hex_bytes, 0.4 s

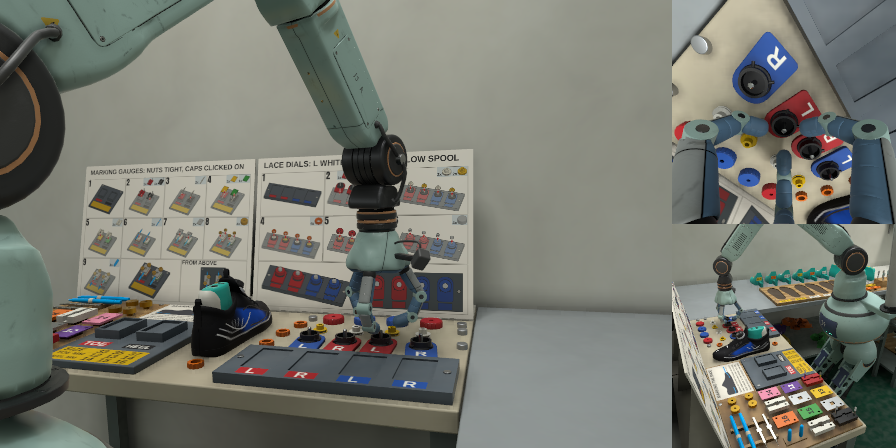R 59 236 776, 1 100 0, -99 1 -11, 38, tips 0 -27 133, 23 14 132, -23 13 132. Base. Camera 265, 0 10 100, 100 4 0

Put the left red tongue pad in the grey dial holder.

8068038E480080181CBAF800800800800800800800800800800800800
